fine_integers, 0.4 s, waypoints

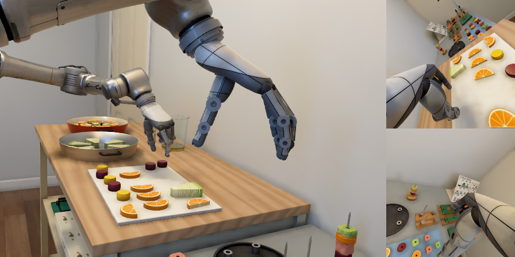R 502 -663 272, 0 0 -100, 71 -71 0, 104, tips 9 -10 133, 25 112 135, 7 113 135, -11 113 131. L 634 -97 107, 18 7 -98, -30 95 1, 32, tips 13 -17 134, 16 -84 135, 7 -47 80, -11 -44 71. Base. Camera 187 -1065 385, 49 85 -19, 87 -49 7
50203,-66292,27220,-29000,-12044,-26,10370,876,-997,13307,2488,11225,13492,651,11268,13534,-1137,11308,13134,63425,-9742,10681,-4504,29126,644,3168,1313,-1738,13399,1587,-8357,13516,705,-4694,7975,-1051,-4358,7114,0,0,0

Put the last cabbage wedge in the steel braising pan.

50206,-66307,27203,-28987,-12042,-35,10370,877,-993,13308,2491,11221,13493,655,11266,13535,-1140,11305,13136,65800,-23727,9161,571,28864,-66,3183,1359,-1723,13403,1590,-8283,13516,706,-4668,7927,-1049,-4357,7123,-10,16,-1
